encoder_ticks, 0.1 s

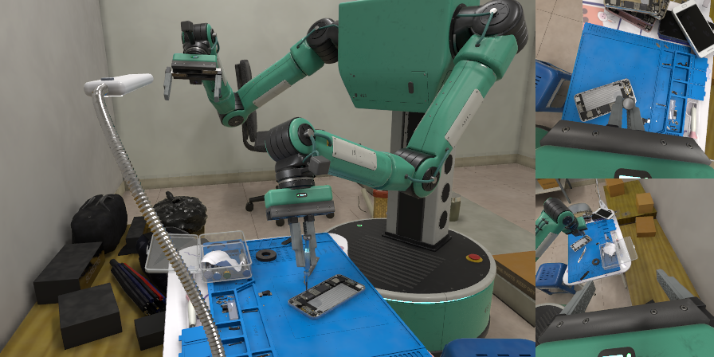R joints 34 47 -11 118 -108 83 -11, 594 -278 329, 53 50 -68, 73 -67 8, 110. L joints 35 -11 -8 76 -29 -100 61, 709 176 82, 26 37 -89, 84 -55 2, 9. Torso joints 387. Camera 1198 578 410, -68 -68 -28, -70 71 -3
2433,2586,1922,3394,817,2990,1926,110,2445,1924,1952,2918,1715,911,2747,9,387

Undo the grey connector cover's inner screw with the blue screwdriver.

2431,2586,1922,3394,817,2990,1925,110,2392,2000,1911,3024,1882,976,2463,0,387
